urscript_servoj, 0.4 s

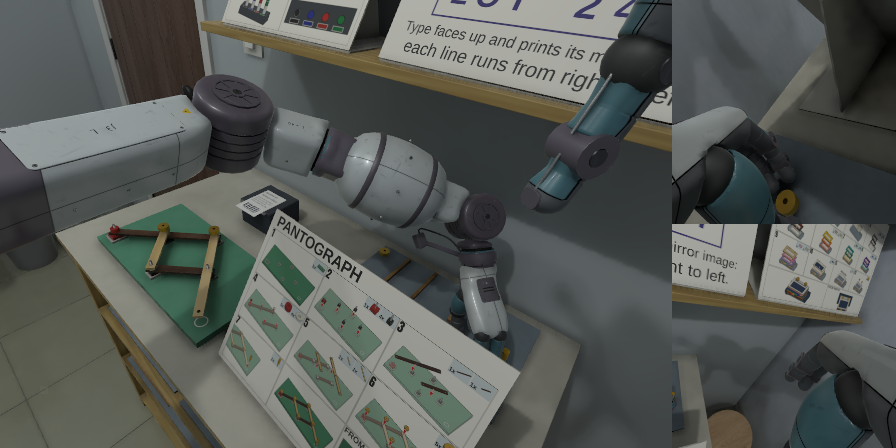R joints 149 38 -81 117 -92 115 -78, 590 -99 521, 0 -1 -100, 87 -50 0, 119, tips 21 -14 152, 30 130 154, 6 130 155. L joints 117 27 -111 68 137 -62 -87, 797 60 33, 0 0 -100, 34 94 0, 36, tips 21 -30 153, 34 -86 154, 9 -86 154. Torso joints 434. Base. Camera 334 -136 609, 48 66 -58, 83 -56 6
servoj([2.5979, 0.6660, -1.4162, 2.0358, -1.5981, 2.0084, -1.3623]) # right
rq_move(0) # right
set_thumb([0.021, -0.014, 0.152]) # right
set_index([0.030, 0.130, 0.154]) # right
set_middle([0.006, 0.130, 0.155]) # right
servoj([2.0458, 0.4767, -1.9391, 1.1952, 2.3997, -1.0880, -1.5104]) # left
rq_move(178) # left
set_thumb([0.021, -0.030, 0.153]) # left
set_index([0.034, -0.086, 0.154]) # left
set_middle([0.009, -0.086, 0.154]) # left
set_torso([0.434])
set_base([0.000, 0.000, 0.0000])

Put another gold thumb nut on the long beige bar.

servoj([2.0419, 0.4751, -1.9417, 1.1923, 2.4009, -1.0830, -1.5153]) # left
rq_move(183) # left
set_thumb([0.021, -0.032, 0.153]) # left
set_index([0.034, -0.085, 0.154]) # left
set_middle([0.009, -0.085, 0.154]) # left
set_base([0.000, 0.000, 0.0001])
